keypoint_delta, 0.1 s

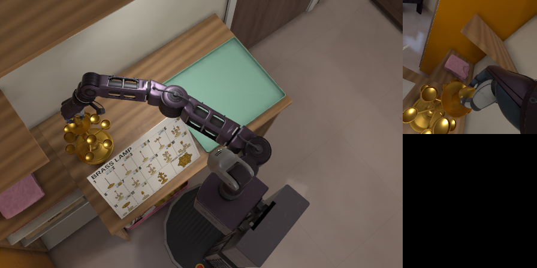R -355 1356 489, 0 100 -1, -90 0 -43, 9, tips 13 23 104, 13 53 105, 5 37 62, -8 34 55, -18 33 50. Base. Camera 1688, 6 95 31, 100 -6 0

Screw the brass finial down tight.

R500500500493499495510499505t505536482i506468481m500500497r500500497l501500498 B500500500
